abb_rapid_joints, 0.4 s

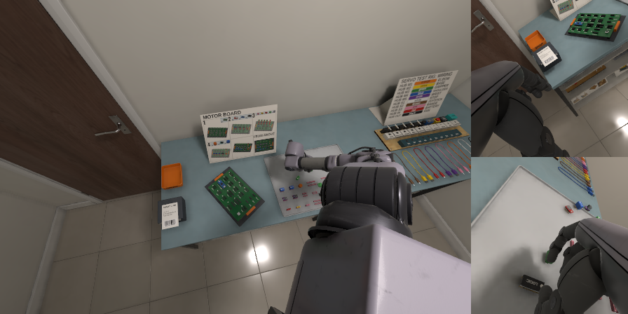R joints -39 46 85 31 -80 158, 43 -627 50, 1 1 -100, -90 -43 -1, 19, tips 15 23 109, 23 70 110, 5 43 74, -11 40 66, -27 38 59. L joints 4 47 139 74 -100 -6, 346 280 369, -23 8 -97, -55 81 20, 96, tips 15 12 123, 26 -105 124, 5 -106 125, -16 -106 122, -40 -102 103. Torso joints 659. Base. Head -64 60. Camera 189 -60 935, 22 -45 -87, -90 -44 0
T_ROB_R: MoveAbsJ [-39.3,45.5,85.0,31.0,-80.4,157.8], vmax, fine, tool0;
T_ROB_R: g_MoveTo 19.0;
T_ROB_R: Set_thumb [15.2,22.7,108.9];
T_ROB_R: Set_index [23.0,70.1,109.5];
T_ROB_R: Set_middle [5.0,43.4,73.8];
T_ROB_R: Set_ring [-11.3,40.0,65.6];
T_ROB_R: Set_little [-27.1,37.7,59.2];
T_ROB_L: MoveAbsJ [3.5,46.9,139.3,74.4,-99.9,-5.6], vmax, fine, tool0;
T_ROB_L: g_MoveTo 96.0;
T_ROB_L: Set_thumb [15.1,12.0,123.1];
T_ROB_L: Set_index [25.9,-105.5,124.4];
T_ROB_L: Set_middle [5.0,-106.2,125.3];
T_ROB_L: Set_ring [-16.1,-106.3,121.7];
T_ROB_L: Set_little [-39.7,-102.0,103.2];
Set_torso [659.0];
Set_base [0.0,0.0,0.0];
Set_head [-64.0,60.1];

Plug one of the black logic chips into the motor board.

T_ROB_R: MoveAbsJ [-38.4,44.4,84.2,29.6,-80.6,157.2], vmax, fine, tool0;
T_ROB_R: g_MoveTo 18.7;
T_ROB_R: Set_thumb [15.3,22.5,108.9];
T_ROB_R: Set_index [23.0,69.5,109.5];
T_ROB_R: Set_middle [5.0,43.4,73.9];
T_ROB_R: Set_ring [-11.6,40.8,64.9];
T_ROB_R: Set_little [-27.3,37.7,59.3];
T_ROB_L: Set_thumb [15.0,12.0,123.1];
Set_base [0.1,0.0,0.0];
